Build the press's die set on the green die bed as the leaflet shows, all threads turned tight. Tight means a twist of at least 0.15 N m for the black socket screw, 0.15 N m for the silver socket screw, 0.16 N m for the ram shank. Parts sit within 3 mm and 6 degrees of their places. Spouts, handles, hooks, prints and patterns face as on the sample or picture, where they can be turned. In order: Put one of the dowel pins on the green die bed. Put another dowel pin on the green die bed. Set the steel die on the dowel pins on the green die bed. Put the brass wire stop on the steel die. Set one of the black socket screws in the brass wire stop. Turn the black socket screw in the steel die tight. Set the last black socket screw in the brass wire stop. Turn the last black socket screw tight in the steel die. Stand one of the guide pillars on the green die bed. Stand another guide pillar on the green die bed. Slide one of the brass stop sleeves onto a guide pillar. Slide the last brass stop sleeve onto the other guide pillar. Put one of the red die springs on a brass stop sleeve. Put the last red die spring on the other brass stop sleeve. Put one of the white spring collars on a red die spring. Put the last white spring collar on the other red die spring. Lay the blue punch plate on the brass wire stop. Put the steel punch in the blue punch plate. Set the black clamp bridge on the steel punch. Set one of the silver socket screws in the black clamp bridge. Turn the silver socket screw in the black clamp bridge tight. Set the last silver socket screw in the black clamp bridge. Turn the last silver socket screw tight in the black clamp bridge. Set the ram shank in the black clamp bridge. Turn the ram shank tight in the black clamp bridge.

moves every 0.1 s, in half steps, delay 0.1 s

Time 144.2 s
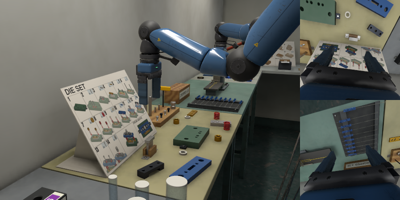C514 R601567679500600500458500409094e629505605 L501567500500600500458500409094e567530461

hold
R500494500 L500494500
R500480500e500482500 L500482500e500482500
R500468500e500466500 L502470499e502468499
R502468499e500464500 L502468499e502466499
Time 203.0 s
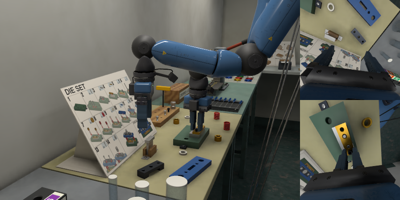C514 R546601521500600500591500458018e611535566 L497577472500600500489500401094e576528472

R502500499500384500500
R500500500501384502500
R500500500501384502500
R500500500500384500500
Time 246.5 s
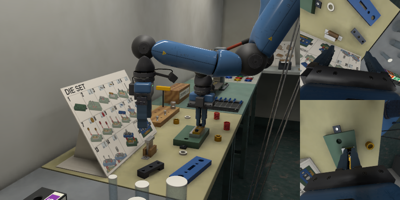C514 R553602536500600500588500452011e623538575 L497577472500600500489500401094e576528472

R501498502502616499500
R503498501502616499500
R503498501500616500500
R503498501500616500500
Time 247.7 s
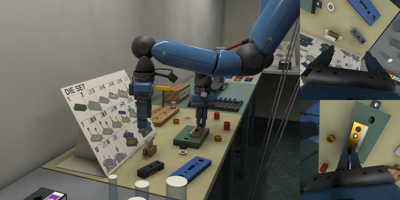C514 R553602536500600500400500503011e623538575 L497577472500600500489500401094e576528472

R502496499500616500500
R502496499500608500500
R500496500500566500500
R500496500500522500500
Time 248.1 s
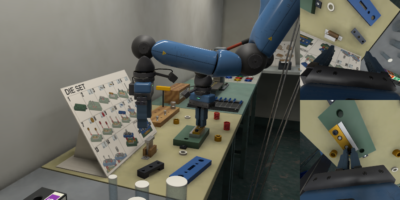C514 R553602536500600500433500574011e623538575 L497577472500600500489500401094e576528472

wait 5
R500494500
hold
hold
R500494500500486500510
R500494500500468500507
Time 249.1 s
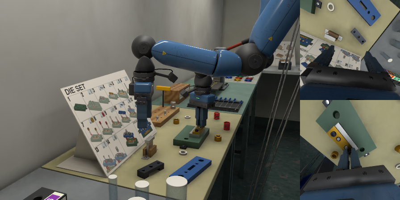C514 R553602536500600500436500577011e623538575 L497577472500600500489500401094e576528472

R500494500500434500500
R500494500500400500500
R502496499500386500500
R503500501500384500500
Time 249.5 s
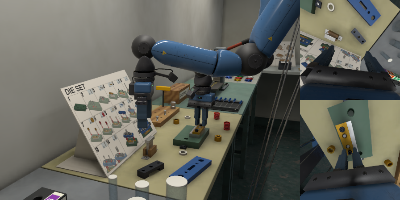C514 R552601536500600500407500538018e622538575 L497577472500600500489500401094e576528472

R501500502500386500500
R501500502500386500500
R503502501500384500500
R502500499500384500500
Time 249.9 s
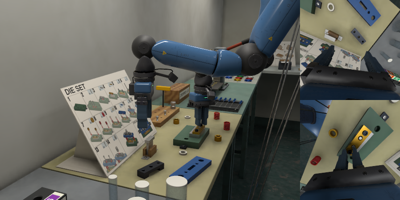C514 R553601536500600500412500452018e623538575 L497577472500600500489500401094e576528472

R500500500500384500500
R500500500500386500500
R500500500500384500500
R500500500500384500500
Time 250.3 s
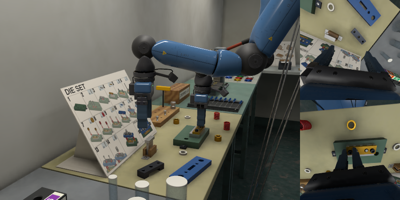C514 R553601536500600500482500402018e623538575 L497577472500600500489500401094e576528472

R501500502502386499500
R501498502502384499500
R500498500500384500500
R499500498500384500500
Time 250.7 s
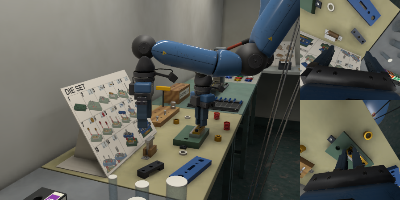C514 R553601537500600500565500424018e623538575 L497577472500600500489500401094e576528472

R502500499500384500500
R500498500500384500500
R500498500500386500500
R500500500500386500500
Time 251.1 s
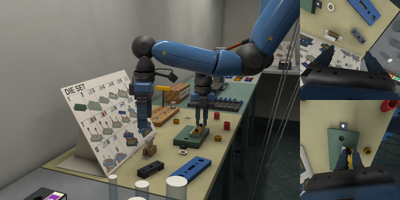C514 R553601536500600500600500503018e623538575 L497577472500600500489500401094e576528472

R500500500500384500500
R500500500500384500500
R500500500500384500500
R500500500500384500500
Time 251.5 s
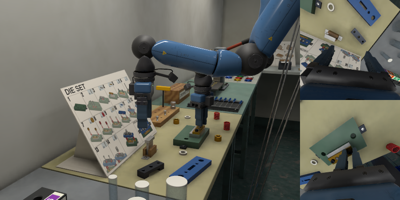C514 R553601536500600500561500579018e622538575 L497577472500600500489500401094e576528472

R500498500500384500500
R503498501500396500482
hold
R500500500500508500500
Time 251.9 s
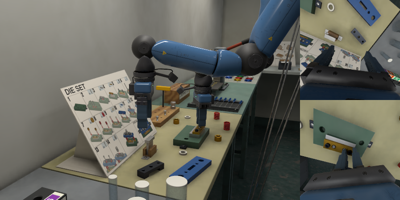C514 R553601536500600500480500598018e623538575 L497577472500600500489500401094e576528472

R500500500500562500500
R500500500500596500500
R500500500500608500500
R500500500500610500500
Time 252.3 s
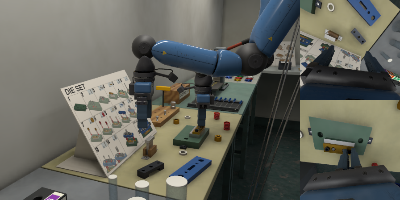C514 R553601536500600500517500599012e623538575 L497577472500600500489500401094e576528472

R498500501500612500500
R499500503500612500500
R501500502500612500500
R501500502501612502500
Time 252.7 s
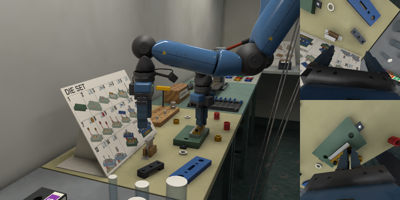C514 R553601536500600500585500552012e622538575 L497577472500600500489500401094e576528472

R501500502500612500500
R501500502500610500500
R502500503500610500500
R502500503500612500500
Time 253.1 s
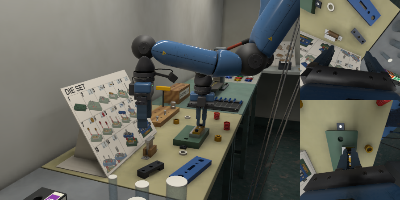C514 R552601536500600500595500470012e623538575 L497577472500600500489500401094e576528472

R502498503502612499500
R504498502502612499500
R504498502500612500500
R503498501500612500500
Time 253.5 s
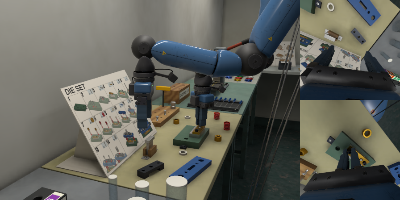C514 R552601536500600500539500408012e623538575 L497577472500600500489500401094e576528472

R503498501499610498500
R503498501499610498500
R503498501500612500500
R503498501500612500500
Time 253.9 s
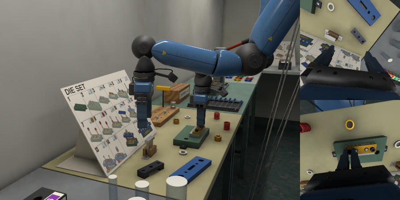C514 R552601536500600500456500410012e623538575 L497577472500600500489500401094e576528472

R503498501500612500500
R503498501500604500500
R501498502500564500500
R501498502500524500500
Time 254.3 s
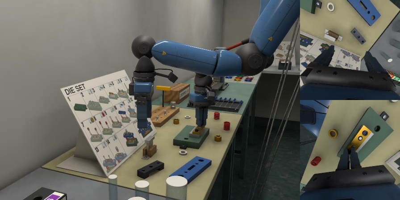C514 R553601536500600500404500471010e623538575 L497577472500600500489500401094e576528472

hold
hold
R503498501500502500511
hold
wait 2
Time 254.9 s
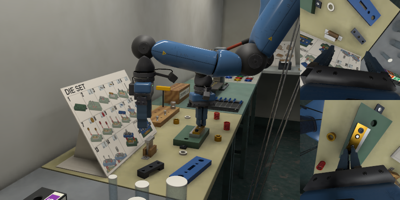C514 R553601536500600500402500481011e623538575 L497577472500600500489500401094e576528472

hold
hold
R498496501500500500510
R493478507
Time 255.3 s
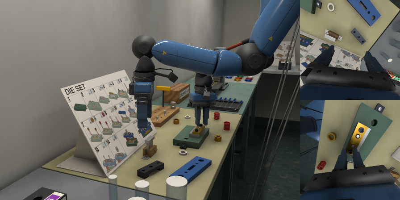C514 R553601536500600500402500481022e623538575 L497577472500600500489500401094e576528472

R483460515500502500500
R465456538
R444460562500502500500
R429468576500502500500
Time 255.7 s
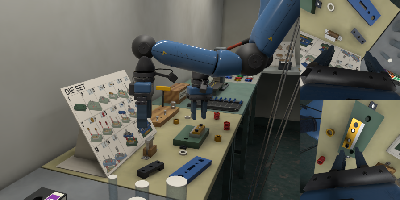C514 R549594541500600500402500482032e621538575 L497577472500600500489500401094e576528472

R422474583500502500500
R421474586
R421474586503502501500
R423474585503504501500
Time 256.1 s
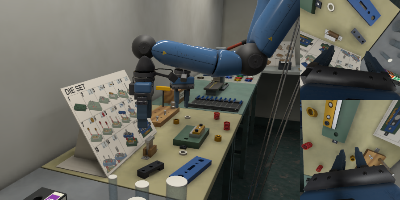C514 R532588559500600499401500484032e610536575 L497577472500600500489500401094e576528472

R423474585
R421474586500502500500
R423474582500502500500
R431478575501502502500
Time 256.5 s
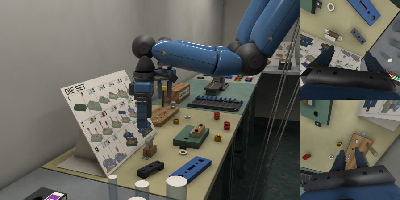C514 R515582578500600500401500486032e594530579 L497577472500600500489500401094e576528472

R441486564501504502500
R461498543
R480508521
R494508509
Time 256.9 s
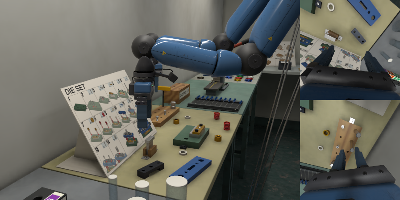C514 R502579592500600500401500488032e581523584 L497577472500600500489500401094e576528472

hold
hold
hold
hold
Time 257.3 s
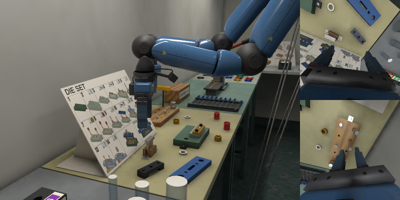C514 R501580593500600500401500488032e580522585 L497577472500600500489500401094e576528472

hold
R499500498
R499502498
hold
hold
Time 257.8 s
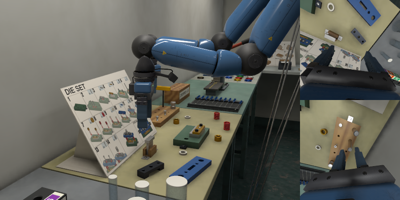C514 R500581593500600500401500488032e580522585 L497577472500600500489500401094e576528472

hold
R500520500
R500542500
R500558500
R500570500
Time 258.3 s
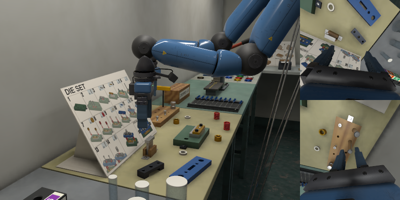C514 R500586593500600500401500488032e580522585 L497577472500600500489500401094e576528472

R500574500
R500568500
R500552500
R502534499500500500468
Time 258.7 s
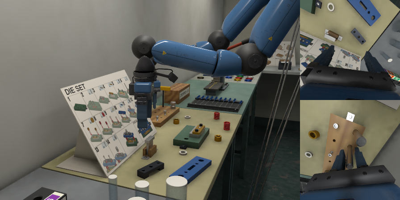C514 R500602593500600500401500488032e576520585 L497577472500600500489500401094e576528472

R500516500
hold
R503502501
hold
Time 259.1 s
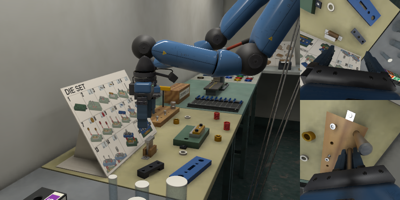C514 R500606593500600500401500488016e574518585 L497577472500600500489500401094e576528472

hold
R503500501
R503484501
R502464499
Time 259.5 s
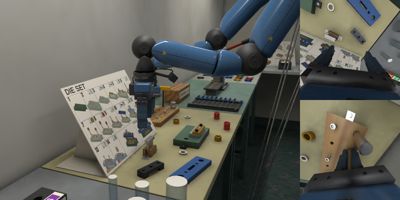C514 R500606593500600500401500488015e574518585 L497577472500600500489500401094e576528472

R507446493
R521440480
R545456458
R565474437
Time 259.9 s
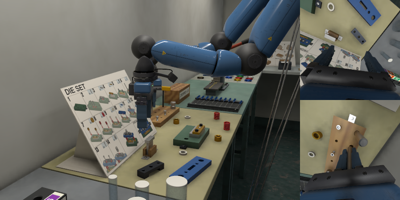C514 R502596591500600500401500488015e581523584 L497577472500600500489500401094e576528472

R578490424
R585500417
R587504416
R587504416
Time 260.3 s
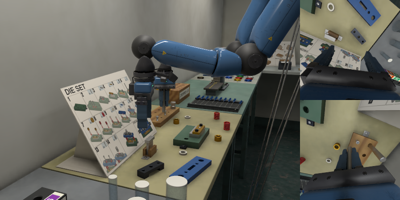C514 R519593575500600500401500488015e599532578 L497577472500600500489500401094e576528472

R587504416
R585506417
R580512423
R568520435
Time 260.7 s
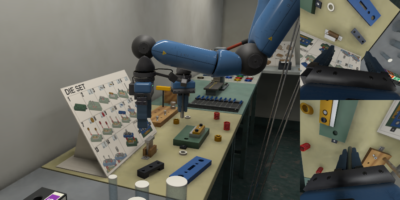C514 R538594557500600500401500488015e616537576 L497577472500600500489500401094e576528472

R544526457
R521530478
R506520491
hold
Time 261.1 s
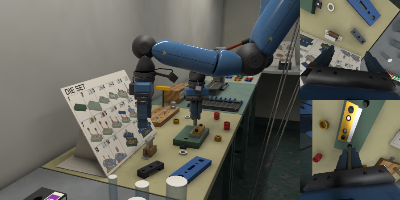C514 R548599547500600500401500488015e623538576 L497577472500600500489500401094e576528472

hold
hold
R500500500
R500502500
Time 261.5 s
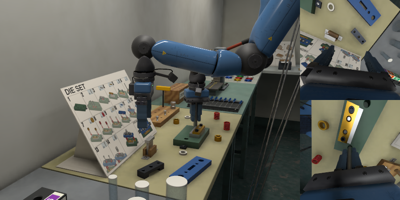C514 R548600547500600500401500488015e623538576 L497577472500600500489500401094e576528472

R500506500
R500512500
R500514500
R500514500
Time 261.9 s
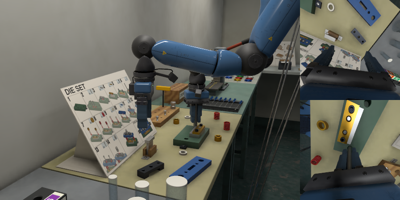C514 R548602547500600500401500488015e622538576 L497577472500600500489500401094e576528472

R500522500
R501526502
R501530502500500500500
R501536502
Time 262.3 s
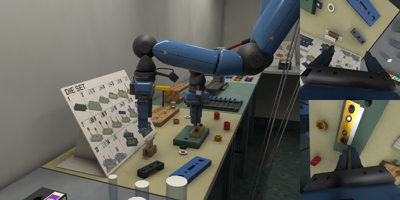C514 R548603546500600500401500488015e622538576 L497577472500600500489500401094e576528472

R501538502
R501540502
R501538502
R501536502
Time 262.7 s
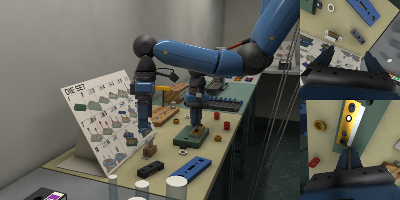C514 R548605546500600500401500488015e622538576 L498577472500600500489500401094e576528472

R501534502
R501536502
hold
R501538502
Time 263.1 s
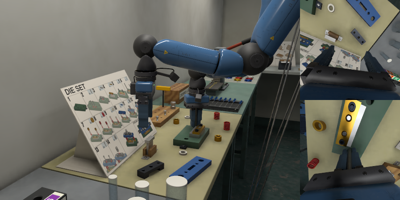C514 R548606546500600500401500488015e621538576 L498577472500600500489500401094e576528472

hold
hold
R501540502500500500515
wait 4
R504540502
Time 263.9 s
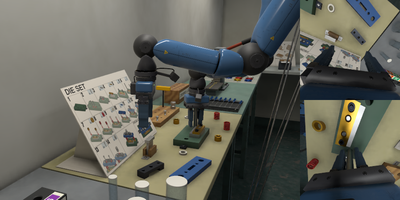C514 R548606546498600500401498488030e622538576 L498577472500600500489500401094e576528472

R504524502
R504498502
R504460502
R501414502
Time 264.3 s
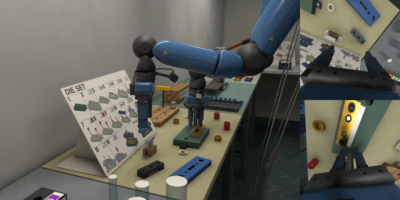C514 R548606546499600500401499488030e622538576 L497577472500600500489500401094e576528472

R503400501
R504408502500498500500
R494422513500494500500
R477438535501490497500
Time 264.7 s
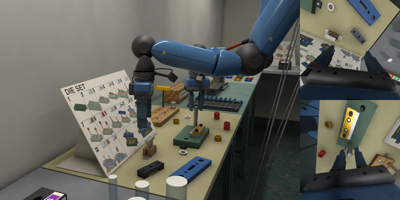C514 R548586547499600500401499487030e622538576 L497577472500600500489500401094e576528472

R457450557501488497500
R438458571500488500500
R424468572500488500500
R413480565502486499500
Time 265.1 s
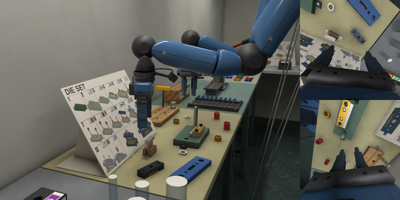C514 R540574558500600500402500479030e615537576 L497577472500600500489500401094e576528472

R405490556503486501500
R398494548501488502500
R395498543500488500500
R394502541500488500500
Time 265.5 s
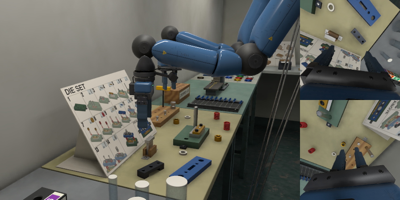C514 R519571571500600500405500469030e596531577 L497577472500600500489500401094e576528472

R405514537501488502500
R425530527501486502500
R452540518501488502500
R478540506499490503500
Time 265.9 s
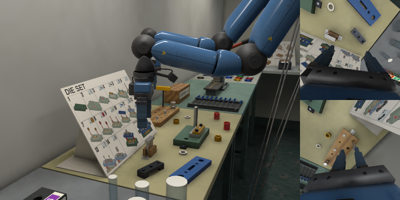C514 R498574579501600500408501460030e577521579 L497577472500600500489500401094e576528472

R493530500499492503500
R500514500
hold
hold
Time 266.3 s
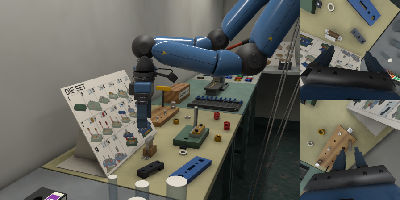C514 R495581580500600500411500455030e575519580 L497577472500600500489500401094e576528472

hold
R501520497
R501542497
R500560500
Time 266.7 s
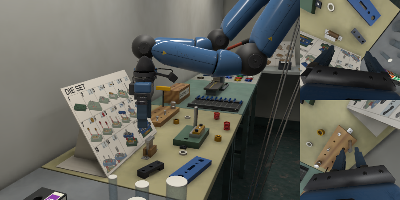C514 R495584580500600500411500455030e575519580 L497577472500600500489500401094e576528472

R500570500
R500572500
R498568501
R500554500
